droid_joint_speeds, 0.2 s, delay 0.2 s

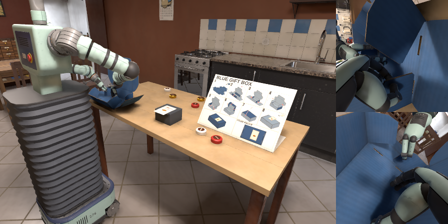R joints 55 36 -80 96 72 -41 7, 391 -4 33, 1 1 -100, 24 97 1, 67, tips 13 0 105, 17 79 106, 4 80 105. L joints 22 49 -49 109 67 -42 -58, 412 134 47, 61 -6 -79, 19 98 7, 0, tips 16 -34 89, 16 -47 91, 5 -38 52. Torso joints 328. Base. Camera -392 -1217 545, 68 61 -41, 67 -74 1

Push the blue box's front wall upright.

[-0.35, 0.41, 0.12, 1.10, -0.86, -0.48, 0.67, 0.08, 0.000, 0.000, 0.000, 0.000, 0.000, 0.000, 0.000, 0.000, 0.000, 0.00, 0.00, 0.00, -0.01, 0.01, 0.01, -0.01, 1.00, 0.000, 0.000, 0.000, 0.000, 0.000, 0.000, 0.000, 0.000, 0.000, 0.000, 0.000, 0.000, 0.00]
